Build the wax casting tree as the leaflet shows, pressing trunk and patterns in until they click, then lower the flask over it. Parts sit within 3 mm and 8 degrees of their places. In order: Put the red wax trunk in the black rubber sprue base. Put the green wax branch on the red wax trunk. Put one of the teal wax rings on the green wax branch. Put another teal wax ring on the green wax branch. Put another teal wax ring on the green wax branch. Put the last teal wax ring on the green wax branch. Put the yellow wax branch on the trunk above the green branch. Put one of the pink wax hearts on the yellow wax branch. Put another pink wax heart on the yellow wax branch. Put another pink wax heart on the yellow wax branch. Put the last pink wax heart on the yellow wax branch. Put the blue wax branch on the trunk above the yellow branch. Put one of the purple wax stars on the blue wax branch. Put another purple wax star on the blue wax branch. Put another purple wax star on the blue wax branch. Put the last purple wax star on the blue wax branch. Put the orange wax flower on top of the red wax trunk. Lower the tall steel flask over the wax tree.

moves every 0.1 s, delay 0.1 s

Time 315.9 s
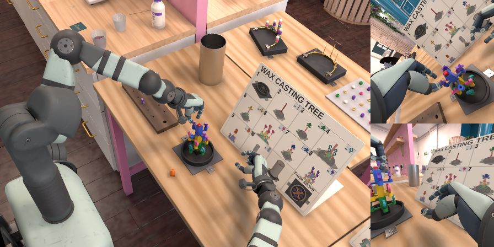C550 R553755430441552561552467579016t513519604i513559605m506537562r491534555e542724317 L515731455506600501421505439007t512474605i513447606m506464561r491466556e430656447

L505500504500506504500
hold
L500499500500501501500
L499499499
hold
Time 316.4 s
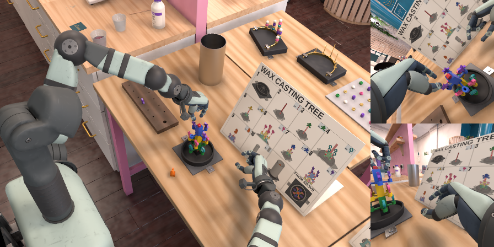C550 R553755430441552561552467579016t513519604i513559605m506537562r491534555e542724317 L518731457501600501416501446007t512474605i513447606m506464562r491466556e432657447

hold
L499501499
L499503498
L499505498
L499506499e503507505
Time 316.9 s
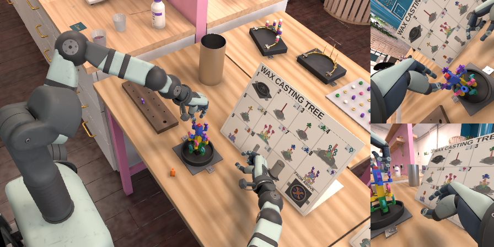C550 R553755430441552561552467579016t513519604i513559605m506537562r491534555e542724317 L518732457501600501416501446007t512474605i513447606m506464562r491466556e432657447

L499509499e503508506
L498513499e505507505
L498514500i500501499e505506504
L498515501t503502500e505506504
L499515501t504503501e504506503
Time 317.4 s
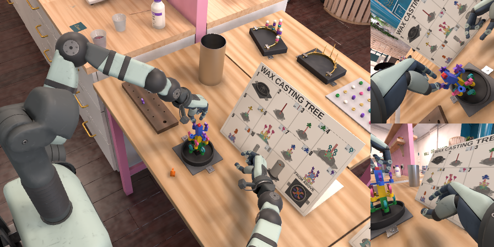C550 R552755430441552561552466579016t513519604i513559605m506537562r491534555e542724317 L518733456502600501416502446004t509472603i513448605m506464562r491466556e433659448

L499513502t505504501e503505503
L498507502t506504502e500503502
L498501502t507504502e498500500
L499495501t506504502
L499491499t505503502
